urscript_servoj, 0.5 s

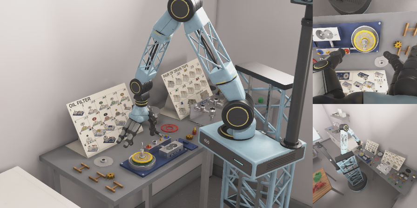R joints 44 25 -16 133 14 24 -81, 303 -398 167, -1 -1 -100, 99 17 -1, 113, tips 0 -70 176, 30 124 157, 0 67 178, -30 119 162. Torso joints 610. Base. Camera 1288 1243 1209, -50 -76 -41, -84 54 1
servoj([0.7751, 0.4295, -0.2707, 2.3144, 0.2405, 0.4177, -1.4124])
rq_move(66)
set_thumb([0.000, -0.070, 0.176])
set_index([0.030, 0.124, 0.157])
set_middle([0.000, 0.067, 0.178])
set_ring([-0.030, 0.119, 0.162])
set_torso([0.610])
set_base([0.000, 0.000, 0.0000])

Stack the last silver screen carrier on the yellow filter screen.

servoj([0.6487, 0.4541, -0.3991, 2.2077, 0.3081, 0.5344, -1.0216])
rq_move(120)
set_thumb([0.000, -0.056, 0.176])
set_index([0.030, 0.124, 0.158])
set_middle([0.000, 0.046, 0.176])
set_ring([-0.030, 0.125, 0.157])
